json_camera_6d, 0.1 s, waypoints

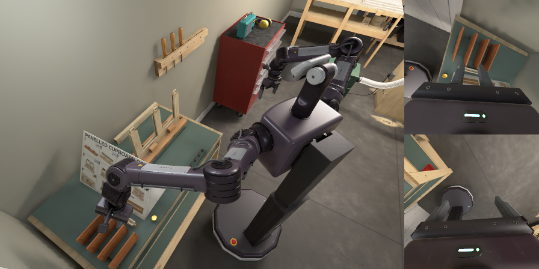R 410 -254 1316, -5 65 76, 86 -36 36, 110. L -324 319 761, -32 71 63, -93 -36 -6, 32. Base. Camera 1050, 5 -64 -76
{"right": {"position": [0.410, -0.254, 1.316], "rotation": [-0.502, -0.676, 0.540, 0.864, -0.356, 0.357], "gripper": 0.110}, "left": {"position": [-0.324, 0.319, 0.761], "rotation": [-0.186, 0.605, -0.774, -0.930, -0.363, -0.061], "gripper": 0.032}, "base": [0.000, 0.000, 0.000]}

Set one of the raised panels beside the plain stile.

{"right": {"position": [0.410, -0.254, 1.316], "rotation": [-0.501, -0.677, 0.539, 0.864, -0.355, 0.357], "gripper": 0.110}, "left": {"position": [-0.325, 0.388, 0.774], "rotation": [-0.350, 0.488, -0.800, -0.903, -0.404, 0.148], "gripper": 0.032}, "base": [0.000, 0.000, 0.000]}
